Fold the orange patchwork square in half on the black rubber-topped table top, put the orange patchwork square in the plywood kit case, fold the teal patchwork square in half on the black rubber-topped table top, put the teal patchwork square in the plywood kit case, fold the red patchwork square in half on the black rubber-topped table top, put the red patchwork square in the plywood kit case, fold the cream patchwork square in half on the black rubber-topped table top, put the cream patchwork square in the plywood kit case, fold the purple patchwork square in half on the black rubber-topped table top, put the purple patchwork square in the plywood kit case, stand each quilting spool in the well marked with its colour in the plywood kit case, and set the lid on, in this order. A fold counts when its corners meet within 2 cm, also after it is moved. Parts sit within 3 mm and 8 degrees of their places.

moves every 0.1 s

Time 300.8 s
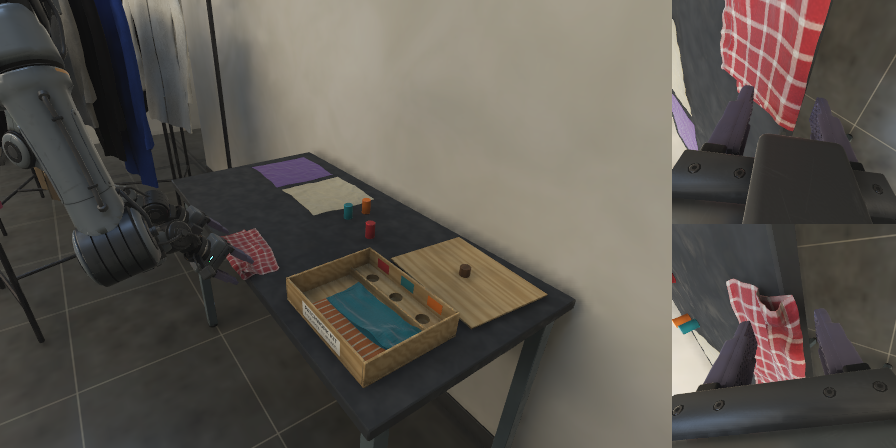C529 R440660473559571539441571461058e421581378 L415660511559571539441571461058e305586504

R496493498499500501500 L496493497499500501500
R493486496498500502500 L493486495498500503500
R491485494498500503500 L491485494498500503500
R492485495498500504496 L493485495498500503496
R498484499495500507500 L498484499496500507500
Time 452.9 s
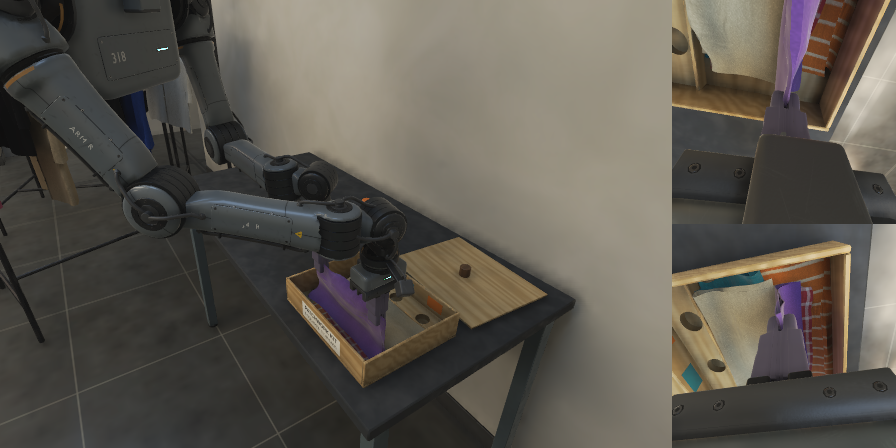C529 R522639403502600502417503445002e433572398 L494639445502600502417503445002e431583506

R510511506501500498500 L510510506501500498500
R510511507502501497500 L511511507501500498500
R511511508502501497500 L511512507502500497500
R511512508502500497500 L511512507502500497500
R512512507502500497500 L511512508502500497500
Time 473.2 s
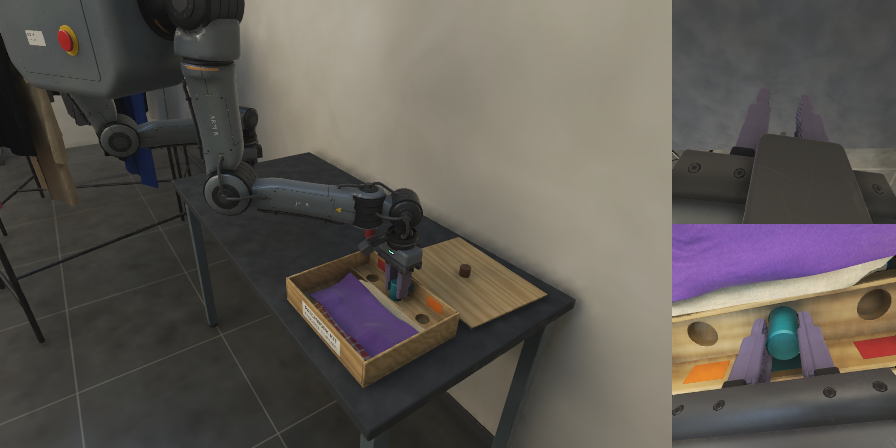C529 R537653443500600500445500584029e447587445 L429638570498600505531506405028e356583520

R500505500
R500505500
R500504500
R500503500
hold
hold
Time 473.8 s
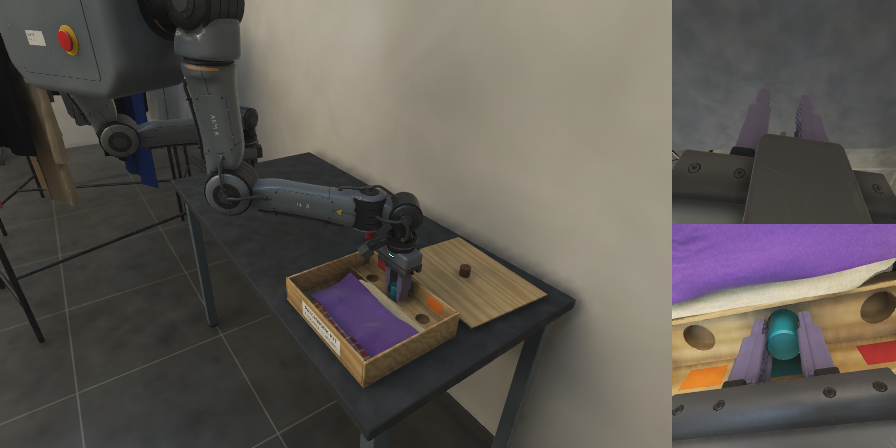C529 R537655443500600500445500584029e448587446 L429638570498600505531506405028e356583520

R500501500500500500521
hold
hold
hold
hold
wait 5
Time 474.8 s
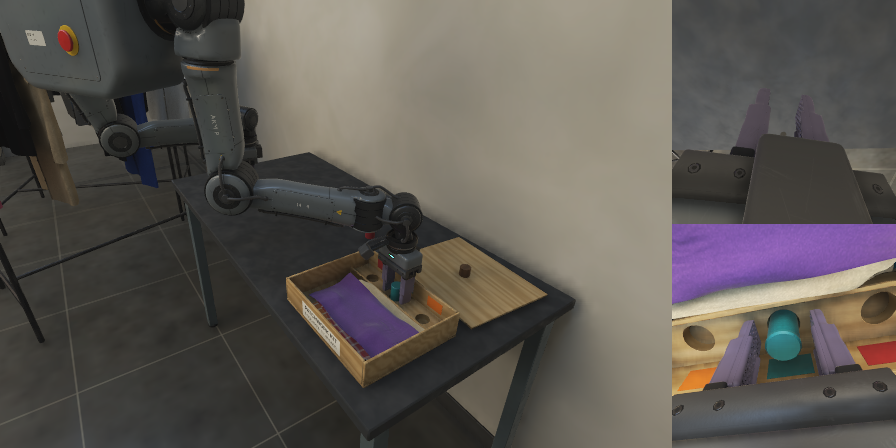C529 R537655443500600500445500584050e448587446 L429638570498600505531506405028e356583520

R499494500
R499488500
R500483501
R501480501
R500477504
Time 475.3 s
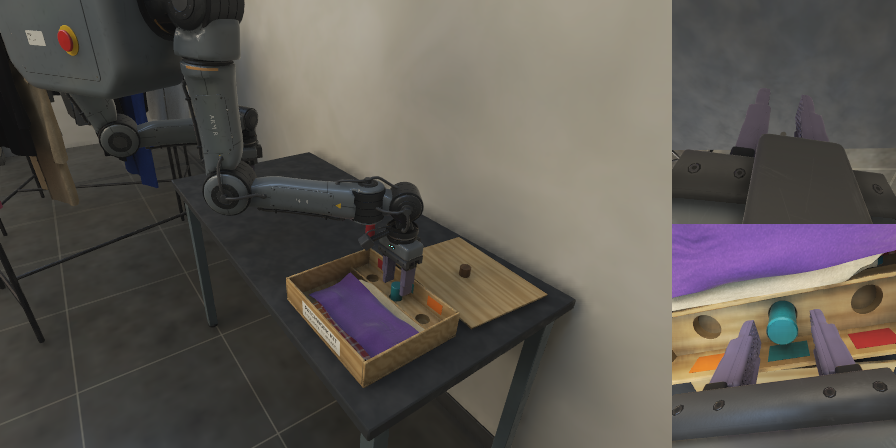C529 R537648443500600500445500584050e447587445 L429638570498600505531506405028e356583520

R499476508
R498479516
R498484524
R498489531
R498493535
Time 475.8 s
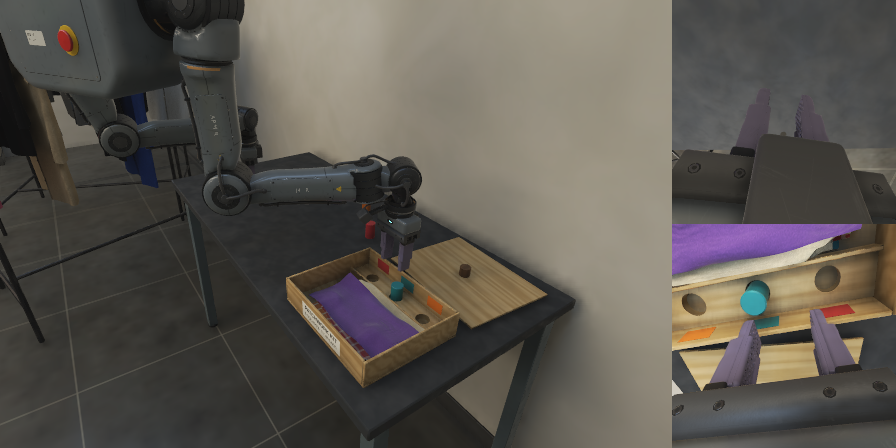C529 R536638454500600500445500584050e446587445 L429638570498600505531506405028e356583520

R497496537
R496498539
R496499541
R497500543
R497500544
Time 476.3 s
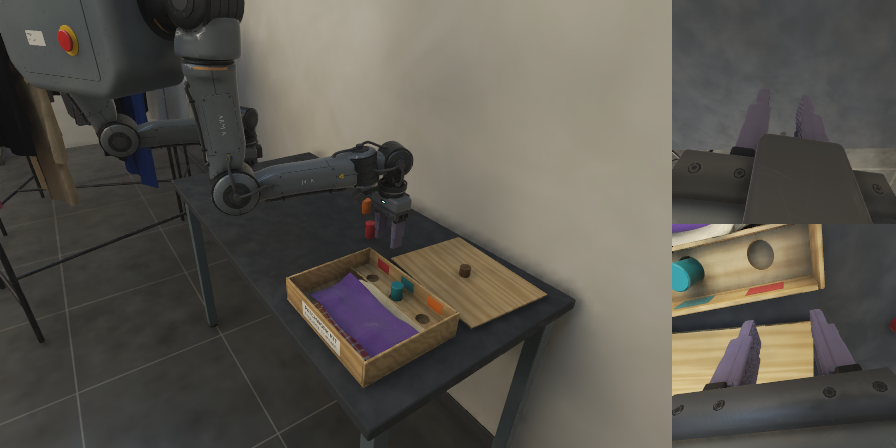C529 R534637476500600499445500584050e449587445 L429638570498600505531506405028e356583520

R496500545
R497499545
R497500546501500500503
R496500546
R496500546
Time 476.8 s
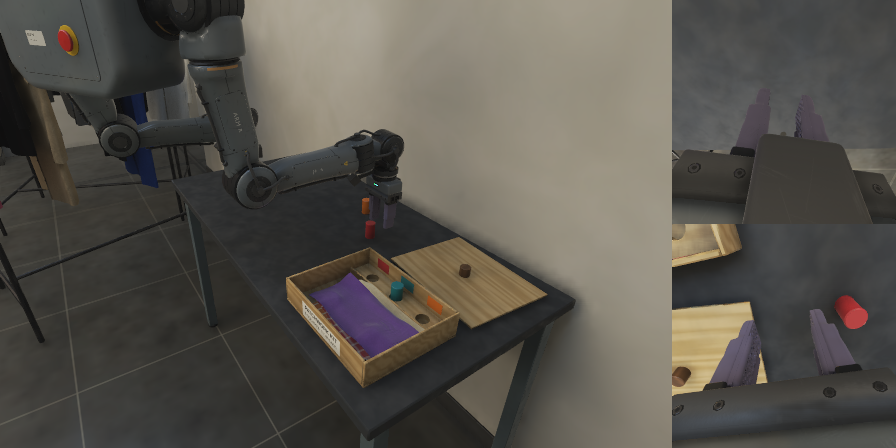C529 R532637501500600500445500584050e457586451 L429638570498600505531506405028e356583520

R496500546
R497499546
R496500546
R496500545
R496500544
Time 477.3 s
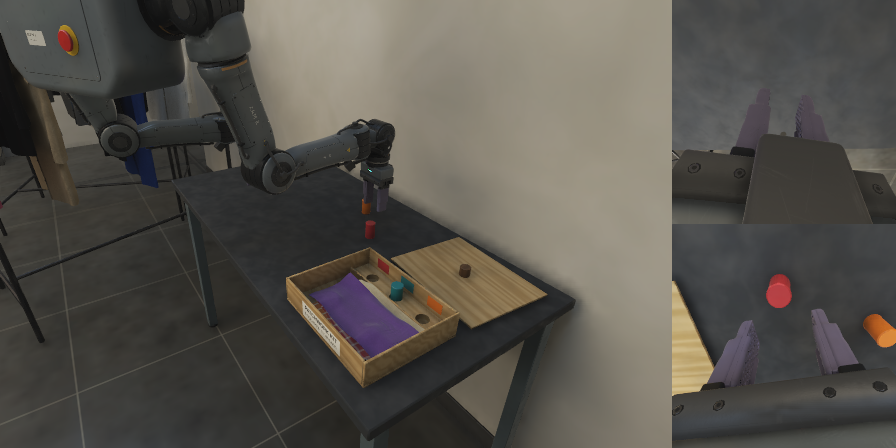C529 R530637526500600500445500584053e465583464 L429638570498600505531506405028e356583520

R497500543
R497501541
R497501540
R497503538
R497506536
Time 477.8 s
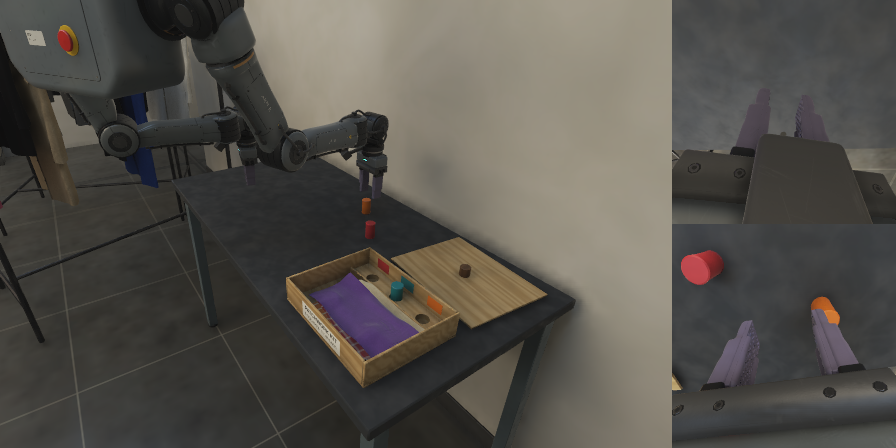C529 R528637549500600500445500584053e471576479 L429638570498600505531506405028e356583520

R497512531
R497516526
R498521517
R499524509
R500524503
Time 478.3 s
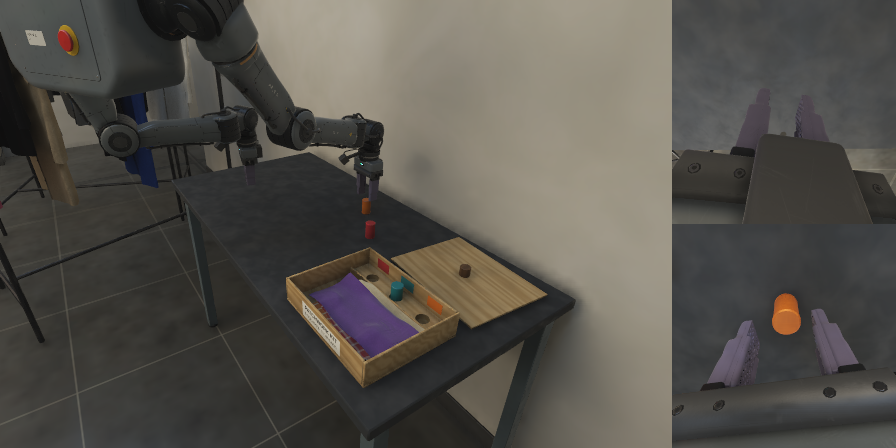C529 R527647561500600500445500584053e475568491 L429638570498600505531506405028e356583520

R500521502
R500517501
R500513500
R501508499
hold
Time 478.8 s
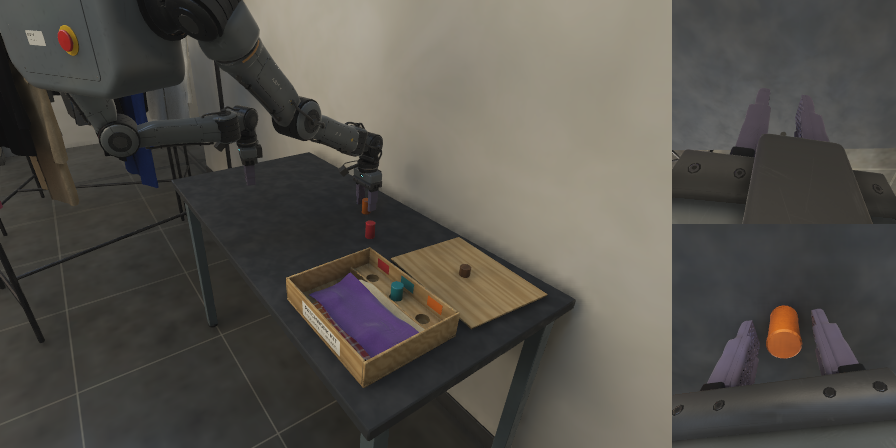C529 R527656561500600500445500584053e478563495 L429638570498600505531506405028e356583520

R500500500
R499500501500500500495
hold
hold
hold
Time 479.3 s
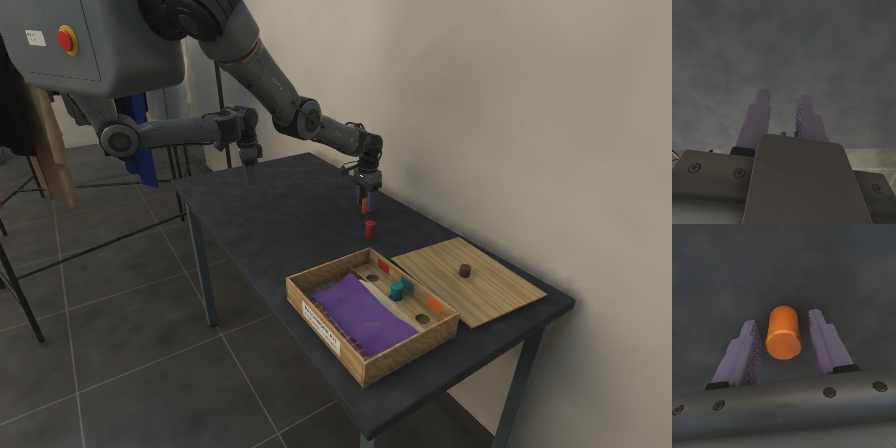C529 R527656561500600500445500584048e478563495 L429638570498600505531506405028e356583520

R500500500500500500495
hold
R500500500500500500495
hold
R500499500500500500495
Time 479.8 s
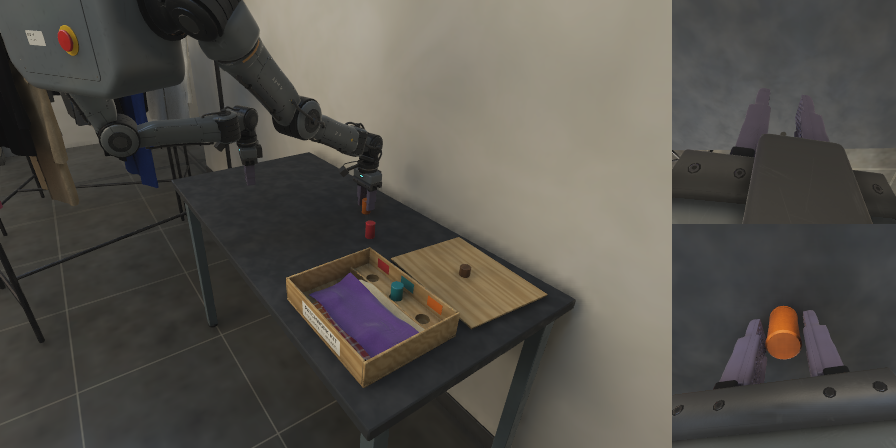C529 R527656561500600500445500584038e478563495 L429638570498600505531506405028e356583520

hold
R500500499500500500495
hold
R500501500500500500495
hold
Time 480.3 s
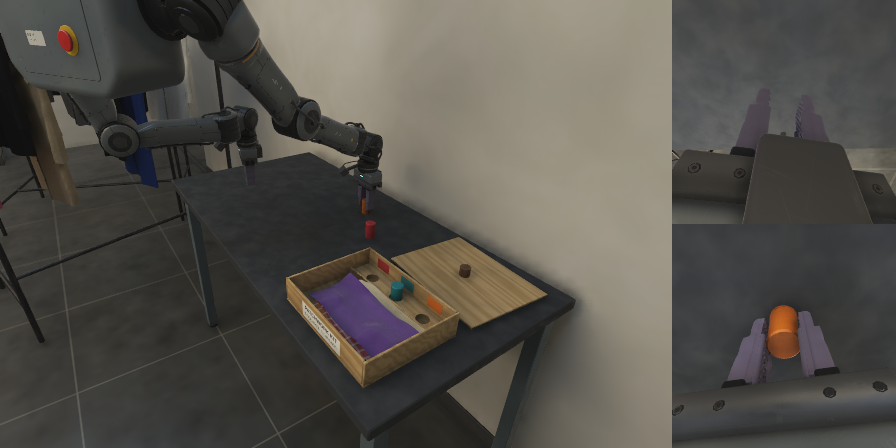C529 R527656561500600500445500584029e478563495 L429638570498600505531506405028e356583520

hold
hold
R500494500
R500487500
R500482499
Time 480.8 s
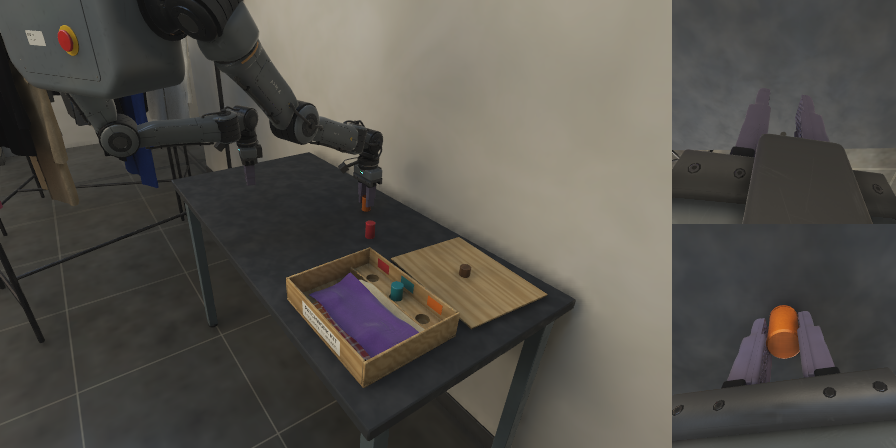C529 R527652561500600500445500584029e476565494 L429638570498600505531505405028e356583520

R500479499
R501476498
R501474495
R502474488
R503477480
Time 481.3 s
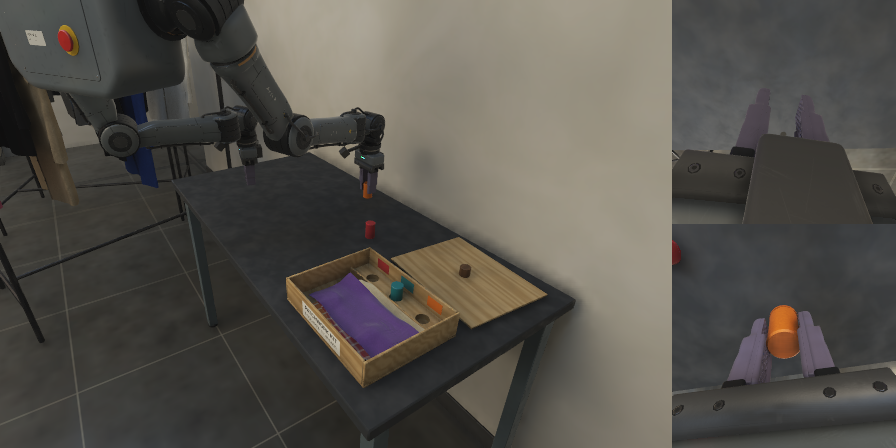C529 R527638557500600501445499584029e473571487 L429638570498600505531505405028e356583520

R505483472
R506488466
R506493461
R507496459
R507498457
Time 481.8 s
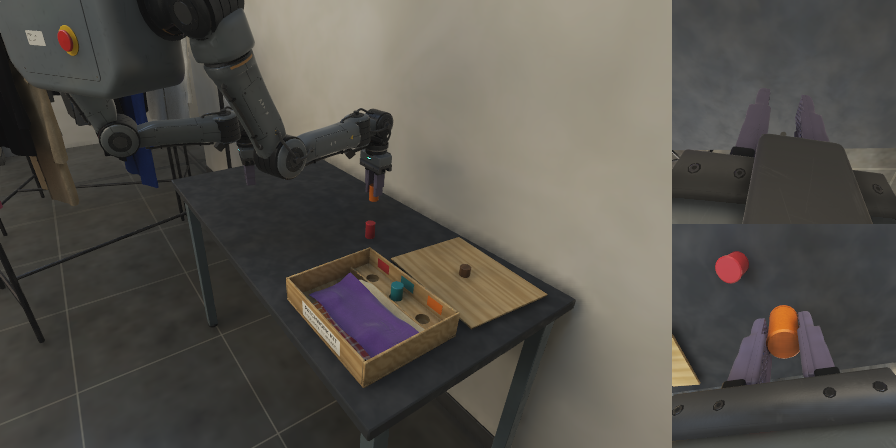C529 R531633537500600501445499584029e470579472 L429638570498600505531505405028e356583520

R507499456
R507500455499500500500
R508500454
R508500452
R507501451
